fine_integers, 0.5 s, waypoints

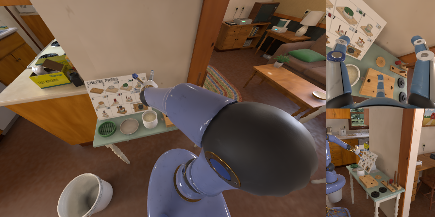R 530 140 309, 87 0 -49, 8 -99 14, 142, tips 0 -82 147, 71 41 147, -71 41 147. Base. Camera 15 139 716, 63 -10 -77, -16 -99 0
52966,14015,30851,26353,2121,15334,14210,0,-8194,14663,7080,4090,14669,-7094,4095,14663,0,0,0

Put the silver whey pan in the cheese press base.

49580,28466,27950,31066,7780,13758,14210,0,-8180,14669,7067,4080,14675,-7069,4078,14675,0,1,0
